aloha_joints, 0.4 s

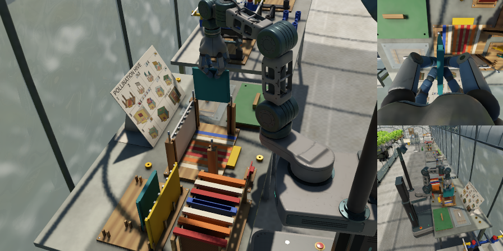R joints 39 -3 -3 93 3 91 -76, 432 -287 296, -2 2 -100, 80 60 -1, 17, tips 0 -18 156, 18 0 156, 0 18 156, -18 0 156. Torso joints 586. Base. Camera 231 975 1061, 19 -76 -62, -98 -19 -7
[0.682, -0.051, -0.048, 1.631, 0.059, 1.584, -1.330, 0.11, 0.000, -0.018, 0.156, 0.018, 0.000, 0.156, 0.000, 0.018, 0.156, -0.018, 0.000, 0.156, 0.586, 0.000, 0.000, 0.000]

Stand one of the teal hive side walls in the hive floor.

[0.752, -0.156, -0.018, 1.624, 0.070, 1.572, -1.306, 0.02, 0.000, 0.006, 0.141, -0.020, -0.001, 0.126, 0.000, -0.019, 0.128, 0.019, -0.001, 0.128, 0.586, 0.000, 0.000, 0.000]
